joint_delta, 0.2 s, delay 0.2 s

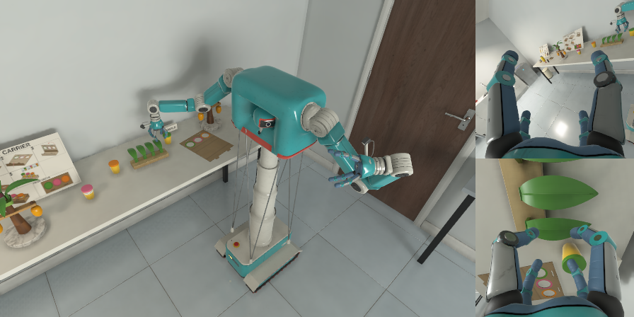R joints 10 42 20 68 34 -94 112, 350 -637 107, 0 0 -100, -74 -67 1, 65, tips 0 -39 123, 39 0 123, 0 39 123, -39 0 123. L joints -19 35 80 124 -48 95 -110, 188 468 522, 72 -69 -13, -66 -73 21, 126, tips 0 73 123, 73 0 123, 0 -73 123, -73 0 123. Torso joints 623. Base. Camera 923 819 1163, -50 -59 -64, -77 63 2

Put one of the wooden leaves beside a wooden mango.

R542486478402480568472491t500505500i495500499m500495499r505500500 B500500500
